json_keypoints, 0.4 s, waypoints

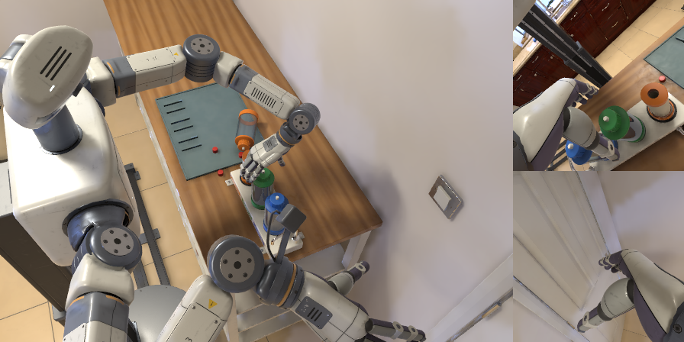R 435 -504 666, 88 0 -48, 6 -99 12, 96, tips 15 -12 123, 21 106 124, 4 106 125, -13 107 122, -28 104 102. L 500 76 215, 0 0 -100, 100 -9 0, 96, tips 15 12 123, 21 -105 124, 4 -106 126, -13 -100 123, -29 -97 106. Base. Camera 183 -637 1269, 23 54 -81, 93 -37 1
{"right": {"points": [329.9, -503.6, 723.7, 431.7, -446.5, 659.3, 438.6, -561.5, 672.8], "thumb": [14.9, -12.0, 123.1], "index": [21.1, 105.6, 124.2], "middle": [3.9, 106.3, 125.3], "ring": [-12.6, 106.7, 121.6], "little": [-28.1, 104.4, 102.2]}, "left": {"points": [500.2, 76.1, 335.5, 557.8, 71.1, 215.3, 442.2, 81.4, 215.6], "thumb": [15.1, 11.9, 123.1], "index": [21.4, -105.4, 124.3], "middle": [4.1, -106.2, 125.7], "ring": [-12.6, -100.4, 123.1], "little": [-28.7, -96.8, 106.2]}, "base": [0.0, 0.0, 0.000]}

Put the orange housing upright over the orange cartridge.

{"right": {"points": [329.9, -503.6, 723.8, 431.6, -446.5, 659.4, 438.5, -561.5, 672.8]}, "left": {"points": [502.3, 86.9, 339.2, 558.2, 87.5, 219.1, 445.9, 86.7, 219.3], "thumb": [15.1, 6.0, 124.1], "index": [21.3, -100.3, 125.6], "middle": [4.1, -101.4, 125.7], "ring": [-12.7, -100.7, 121.5], "little": [-27.6, -100.4, 104.9]}}
